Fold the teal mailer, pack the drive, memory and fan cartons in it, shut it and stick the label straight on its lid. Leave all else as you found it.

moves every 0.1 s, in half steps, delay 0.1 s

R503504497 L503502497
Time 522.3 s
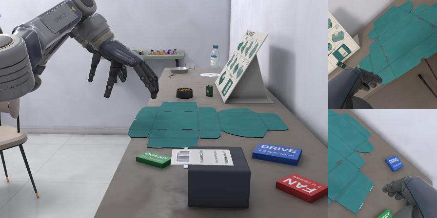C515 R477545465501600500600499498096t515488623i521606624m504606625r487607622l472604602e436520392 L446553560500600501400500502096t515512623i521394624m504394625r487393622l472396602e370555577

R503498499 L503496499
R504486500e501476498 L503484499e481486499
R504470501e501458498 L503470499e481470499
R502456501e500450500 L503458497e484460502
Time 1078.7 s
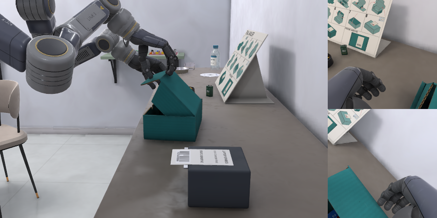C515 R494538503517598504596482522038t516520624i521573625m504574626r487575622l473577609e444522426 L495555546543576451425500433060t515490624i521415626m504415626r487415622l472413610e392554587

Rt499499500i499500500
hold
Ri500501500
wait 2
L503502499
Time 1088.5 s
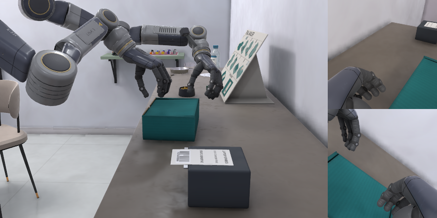C515 R490552496514599497598485483031t515525624i521571625m504572625r487570622l473572609e441530432 L526558531461583460428500569060t515490624i521416625m504415626r487415622l472413610e455518586

R500494461494498465500t500500501i500499500 L496488500510508491500
R498496461494498467500t500504500m499500500 L494490498511510489500
R498496461494498467500t500499500m500499500 L493490495511510489500
R500498461494500465500t500499500e462508440 L494492498509510488500e491484522
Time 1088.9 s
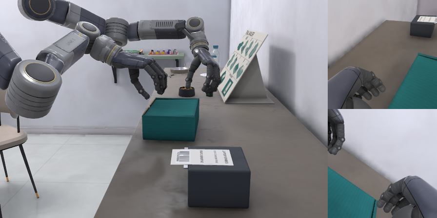C515 R490549486540591494590460486029t515526624i521569625m504570625r487570622l473572609e435534421 L524554530466589470433500574060t515490624i521416625m504415626r487415622l472413610e454516589

R499498459494500465500t500499500m500499500e460502437 L494494498509510488500
R501496455494498465500 L493494497510510491500
R502496447494498467500 L493496497510508491500
R501496432494498467500e441482416 L493494497511508489500
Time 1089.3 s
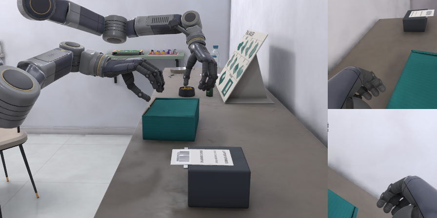C515 R490547476563577491576436489030t515524624i521570625m504569625r487570622l473572609e428535410 L521552529471594479439499579060t515490624i521416625m504415625r487415622l472413610e453513592

R503496417495498470500e434468405 L493494495511510489500
R503494405497498480500e425452401 L493494495510510491500
R505494396498498488500e416440402 L493496497510508491500
R505494395498496493500e411430411 L493496497511508489500
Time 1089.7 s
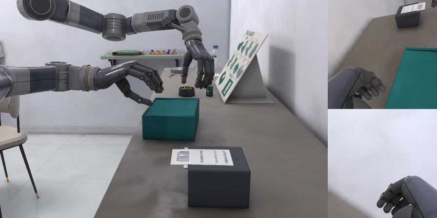C515 R491545456577563490562422492030t515524624i521570625m504569625r487570622l473572609e416529392 L519550528478597489444497583060t515490624i521416625m504415626r487415622l472413610e453511594

R505496396500496496500e406426422 L493496497511510489500
R505494395499498497500e403424436 L493494497509510488500
R505494395499498497500e402426448 L493496497508510490500
R505494395499498497500e403434462 L493496497510508491500
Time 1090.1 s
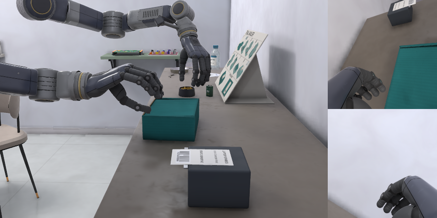C515 R491543432580560492560420494030t515524624i521570625m504569625r487570622l473572609e399515377 L517548527486599498450495586060t515490624i521416625m504415626r487415622l472413610e452509596

R506494397500498496500e408442472 L493496497511508489500
R505494412500498496500e420456483 L494496498510508491500
R505498433499498497500e439468491 L496498499507506494500
R505498465e460482497
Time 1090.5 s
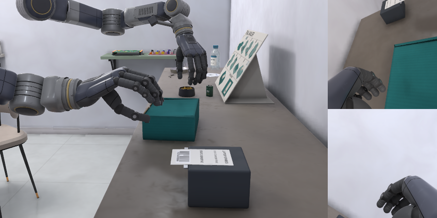C515 R492541411581558493557418495030t515524624i521570625m504569625r487570622l473572609e384504371 L515547527494600506455491589060t515490624i521416625m504415625r487415622l472413610e451507597

hold
hold
hold
R504502501
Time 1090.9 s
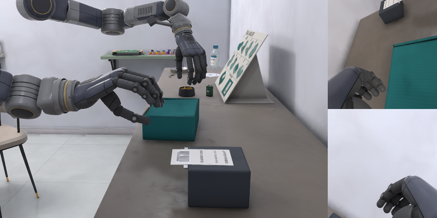C515 R492541408582557493557418496030t515524624i521570625m504569625r487570622l473572609e381502371 L515547527494600507455491589060t515490624i521416625m504415625r487415622l472413610e451507597

hold
L502502501
hold
L504502501
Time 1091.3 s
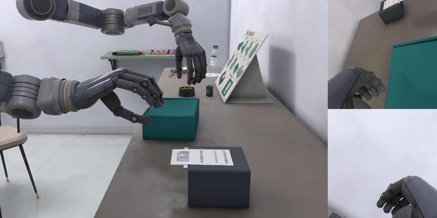C515 R492541408582557493557418496030t515524624i521570625m504569625r487570622l473572609e381502371 L514547527494600507455491589060t515490624i521416625m504415626r487415622l472413610e451507597

hold
hold
R506518502500500496500t500502500i500498500m500499500r500498500l500498500
R507536503499500491500t500504499i500499500
R508552501500500489500t500501500i500498500m500499500
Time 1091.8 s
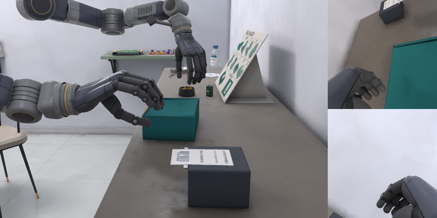C515 R492543408583555493555417496028t515525624i521569625m504568625r487569622l473571609e381504371 L514546527494600507455491589060t515490624i521416625m504415625r487415622l472413610e451506597

R508562501499498487500t500503500i500499500m500499500e495546513
R510566502498498484500t500499500e505544515
R512564503498500484500t500499500e510542517
R525556501499500487500
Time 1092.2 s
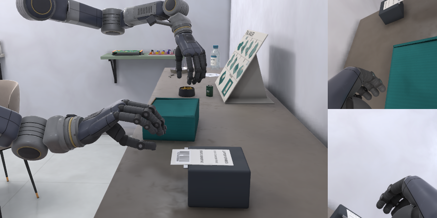C515 R494556408589546493546411497025t515527624i521567625m504567625r487568621l473570609e383517375 L514546526494600507455491589060t515490624i521416625m504415625r487415622l472413610e451506597

R539544500499498491500
R544526498
R539512498
R523504501
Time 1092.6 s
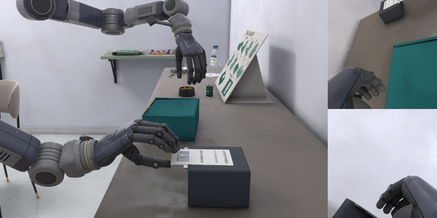C515 R501563407591541494541409498026t515526624i521567625m504567625r487568621l473570609e391524379 L514547527494600507455491589060t515490624i521416625m504415625r487415622l472413610e451506597

R508502501
hold
hold
hold
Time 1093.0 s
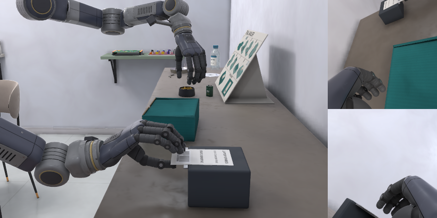C515 R503563407591541494541409498026t515526624i521567625m504567625r487568621l473570609e393525380 L514546527494600507455491589060t515490624i521416625m504415625r487415622l472413610e451506597

hold
hold
R502502501
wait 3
Rt500504500i500496500m500495500r500495500l500495500
hold
Rt500504500i500496500m500495500r500495500l500495500
Rt500503500i500496500m500495500r500495500l500495500
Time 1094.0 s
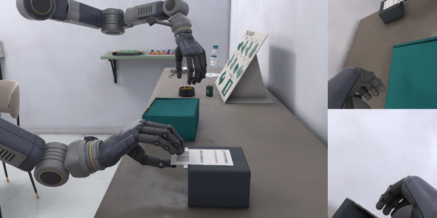C515 R503563407591541494541409498020t515529624i521564625m504563625r487564622l473566609e393525380 L514547527494600507455491589060t515490624i521416625m504415626r487415622l472413610e451506597

Rt500503500i500496500m500495500r500495500l500495500
Rt500503500i500496500m500495500r500495500l500495500
Rt500504500i500496500m500495500r500495500l500495500
Ri500496500m500495500r500495500l500495500
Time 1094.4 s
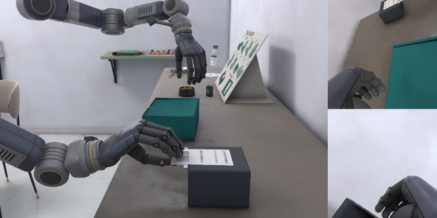C515 R503563407591541494541409498011t515533624i521560625m504557625r487558622l473560609e393525380 L514547527494600507455491589060t515490624i521416625m504415626r487415622l472413610e451506597

Rt500504500i500495500m500495500r500495500l500495500
Rt500504500i500495500m500496500r500496500
Rt500504500i500495500m500499499
Rt500502500i500499500m500498499r500495500l500496500
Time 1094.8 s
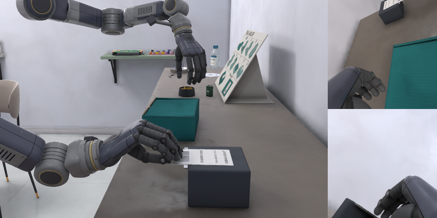C515 R503563407591541494541409498002t515537624i521554625m504553626r487552622l473554610e393525380 L514546527494600507455491589060t515490624i521416625m504415626r487415622l472413610e451506597

Rt501507497i500498498m501496498
Rt501512495i499495497m501495498r501498499
Rt501513495r501496498
Rm500495498l500499500
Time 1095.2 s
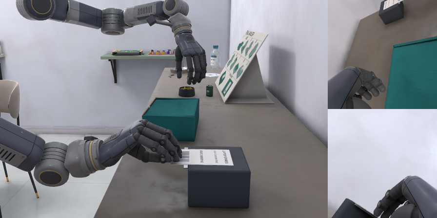C515 R503563407591541494541409498000t515538624i521552624m504552625r487550622l473550610e393524380 L514547527494600507455491589060t515490624i521416625m504415625r487415622l472413610e451506597

Rr501497499
hold
hold
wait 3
R504490501
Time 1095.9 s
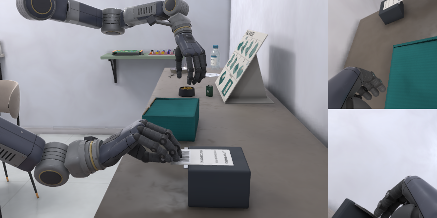C515 R503563407591541494541409498000t515539624i520552624m504552626r488550622l473549610e393525380 L514547527494600507455491589060t515490624i521416625m504415625r487415622l472413610e451506597

R504474501
R503468503
R501468503i500495499r500497498
R497466501i500495498r500499499
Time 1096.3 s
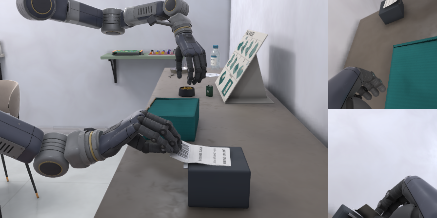C515 R503557407591541494541409498000t516541623i520552625m504550625r488548621l473549610e391522378 L514547526494600507455491589060t515490624i521416625m504415625r487415622l472413610e451506597

R495466502i500494498
R494460504m500496498
R492450503
R490446503
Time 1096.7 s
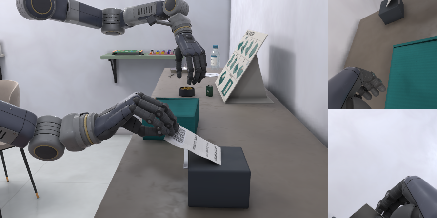C515 R501548407591541494541409498000t516541623i521552625m504550625r488547620l473549610e388518376 L514546527494600507455491589060t515490624i521416625m504415625r487415622l472413610e451506597

R488448502
R490456503
R494466504e474470490
R501482503e481478493
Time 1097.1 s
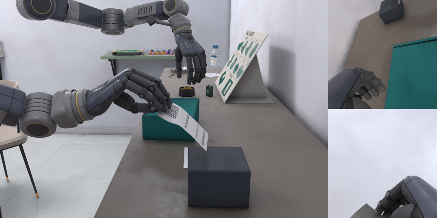C515 R498537407591541494541409498000t516541623i521552625m504550625r488547620l473549610e383513373 L514546527494600507455491589060t515490624i521416625m504415625r487415622l472413610e451506597

Re484488496
hold
hold
R502504529 Lt500495500i500504500m500504500r500504500l500503500
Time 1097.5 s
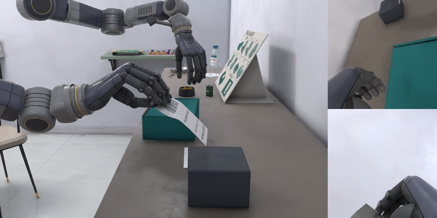C515 R498536407591541494541409498000t516541623i521552625m504550625r488547620l473549610e383511373 L514547527494600507455491589060t515490624i521416625m504415626r487415622l472413610e451506597

R502508559501502498500 Li500505500m500505500r500505500l500504500
R505508586499504497500e520536514 Lt500495500i500505500m500505500r500505500
R505510601e531542521 Lt500499500i500501500m500501500r500504500l500504499
R505512605498502499500e535548527 Lt500495500i500503500m500502500r500503500
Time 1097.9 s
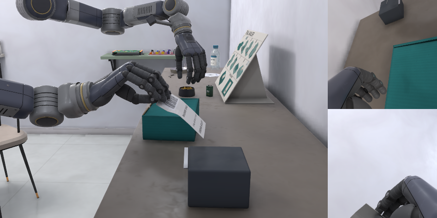C515 R498536421591540492540408498000t516541623i521552625m504550625r488547620l473549610e388517375 L514546527494600507455491589050t515485624i521421625m504420626r487420622l472417610e451506597

R505510605499502497500e538552534 Lt500498500i500502500m500503500l500501500
R505510607499502497500t499510497r500501500e539552542 Lt500497500i500502500m500502500l500501500
R505510605499502497500e541550549 Lt500501500l500501500
R505510605497502497500e541548555 Lm500501500
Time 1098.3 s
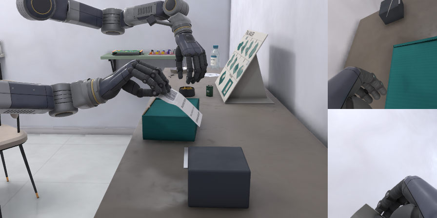C515 R498538445592538490538408497000t515541623i521552625m504550625r488547620l473549610e399530385 L514546527494600507455491589045t515483624i521423625m504423626r487422622l472421609e451506597

R505510605e538548560 Lt500501500
R505512607499502497500e538544567
R505510605499502497500e536538572
R503510607499502497500e535532574
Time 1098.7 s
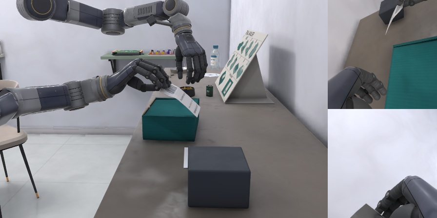C515 R499540468592537488537407498000t515541623i521552625m504551625r488548620l473549610e411542401 L514546527494600507455491589045t515484624i521423625m504423626r487422622l472421609e451506597

R503512607499502497500e535524579
R505512607498502499500e535516581
R505510605498502499500e535508581
R504510592499500497500e529502568
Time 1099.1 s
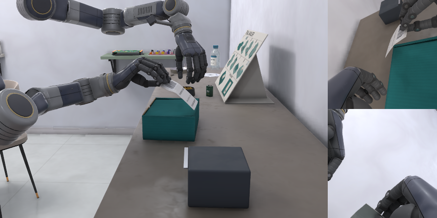C515 R499542490592535485536407498000t515541623i521552625m504551625r488548620l473549610e420548422 L514546527494600507455491589045t515484624i521423625m504424626r487422622l472421609e451506597

R502508572e519498549
R502506539
R503504514500500500500
hold
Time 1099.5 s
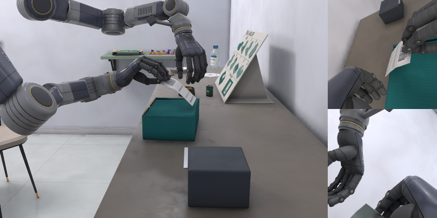C515 R499543502593534485534406498000t515541623i521552625m504551625r488548620l473549610e426547435 L514547527494600507455491589045t515484624i521423625m504424626r487422622l472421609e451506597

hold
hold
hold
R502506505 L505504504
